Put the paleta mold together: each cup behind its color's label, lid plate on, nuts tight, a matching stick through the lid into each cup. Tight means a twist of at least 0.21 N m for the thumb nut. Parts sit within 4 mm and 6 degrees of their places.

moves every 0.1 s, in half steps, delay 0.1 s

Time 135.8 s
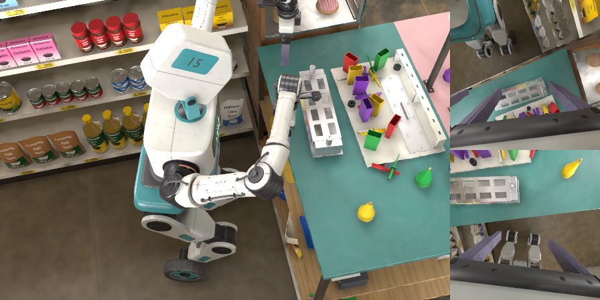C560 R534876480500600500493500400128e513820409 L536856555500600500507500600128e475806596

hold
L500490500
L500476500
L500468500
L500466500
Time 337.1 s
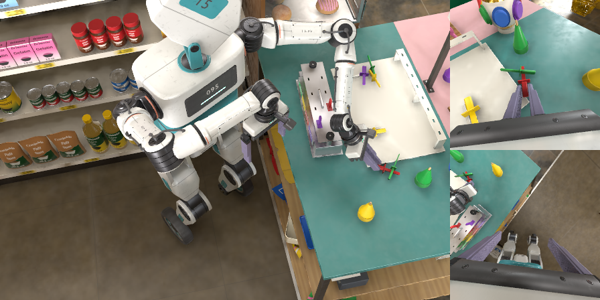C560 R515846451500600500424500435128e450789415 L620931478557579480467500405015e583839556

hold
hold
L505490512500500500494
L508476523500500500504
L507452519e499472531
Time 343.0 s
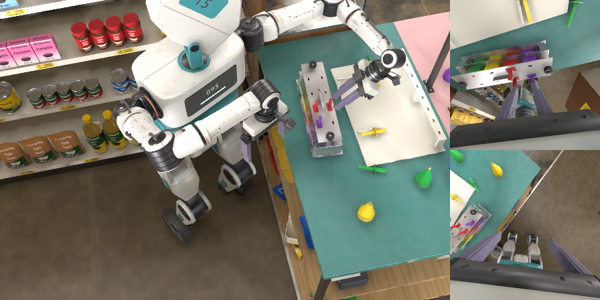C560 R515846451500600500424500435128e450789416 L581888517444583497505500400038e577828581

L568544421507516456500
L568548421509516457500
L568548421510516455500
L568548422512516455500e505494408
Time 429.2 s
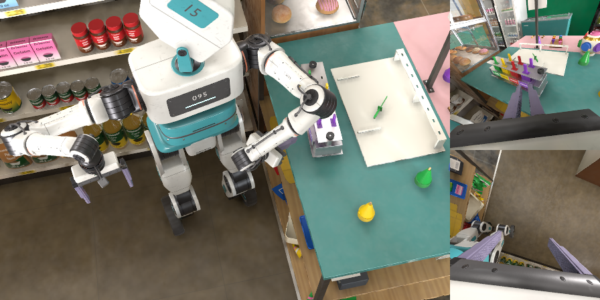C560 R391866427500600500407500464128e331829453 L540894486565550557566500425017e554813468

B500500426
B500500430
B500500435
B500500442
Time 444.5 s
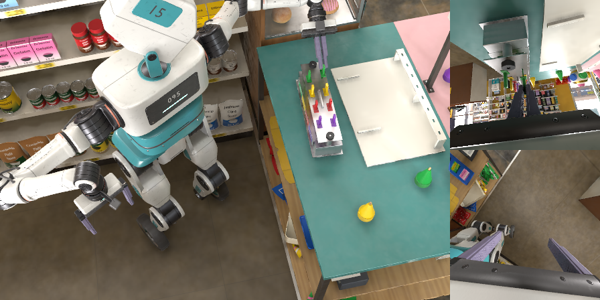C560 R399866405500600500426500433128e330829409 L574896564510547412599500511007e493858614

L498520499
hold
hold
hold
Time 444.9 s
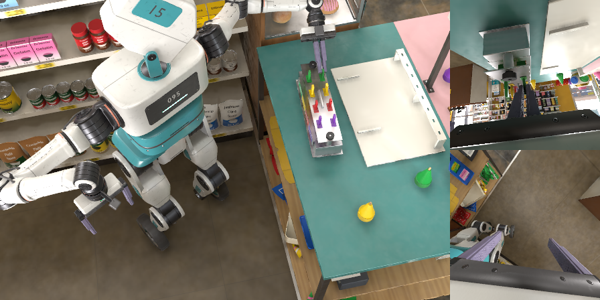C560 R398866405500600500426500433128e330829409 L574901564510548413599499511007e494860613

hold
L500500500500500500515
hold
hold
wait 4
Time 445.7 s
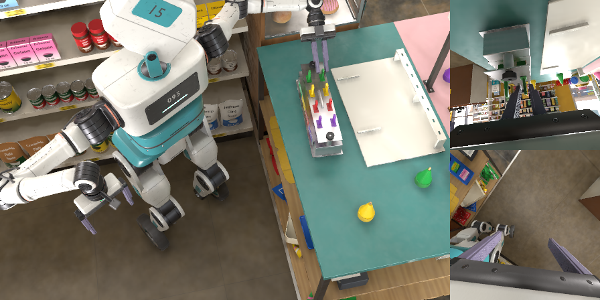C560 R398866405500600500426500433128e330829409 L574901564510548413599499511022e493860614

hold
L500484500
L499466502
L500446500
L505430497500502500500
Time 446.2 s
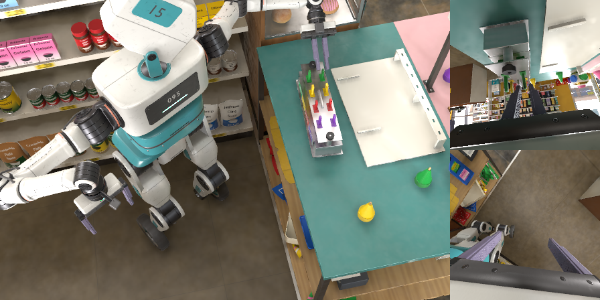C560 R398866405500600500426500433128e330829409 L574896564510548413599499511022e493859614

L522424484500514500500
L542428470500526500540
L558438460500532500540
L563446458500534500540
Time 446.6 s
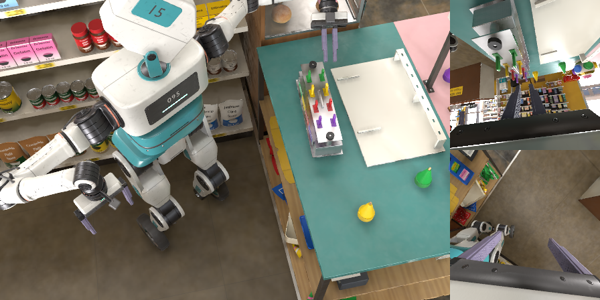C560 R398866405500600500426500433128e330829409 L580880560498548412600499497022e504851613

L560454459500526500540
L554462463500514500540
L542472476500504500533
L530480485
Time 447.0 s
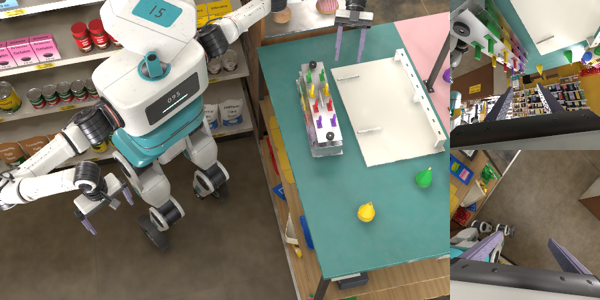C560 R398866404500600500426500433128e330829409 L593870551483548414598500480075e529837599

L517492493
hold
hold
hold
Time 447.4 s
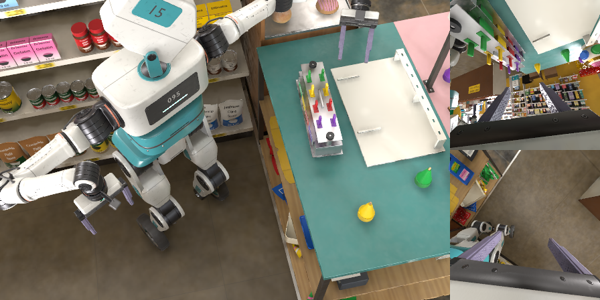C560 R398866404500600500426500433128e330829409 L596869550483548414598500481080e533833595

hold
hold
hold
hold
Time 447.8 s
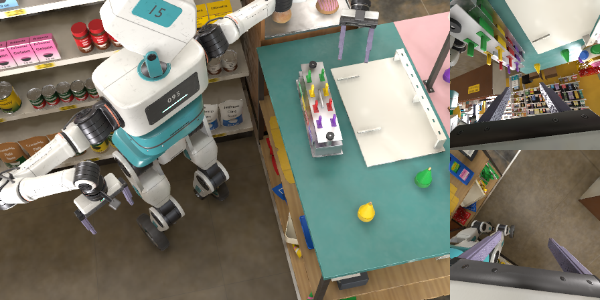C560 R398866405500600500426500433128e330829409 L596869550484548414598500481080e533833595

hold
hold
hold
hold
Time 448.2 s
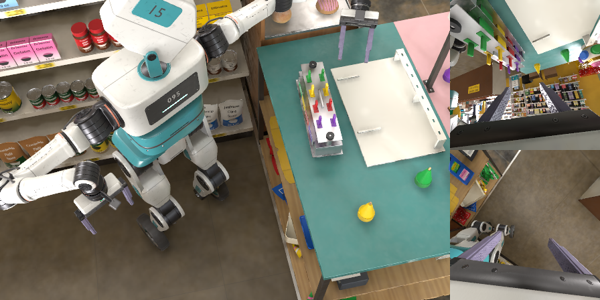C560 R398866405500600500426500433128e330829409 L596869550484548414598500481080e533833595

done
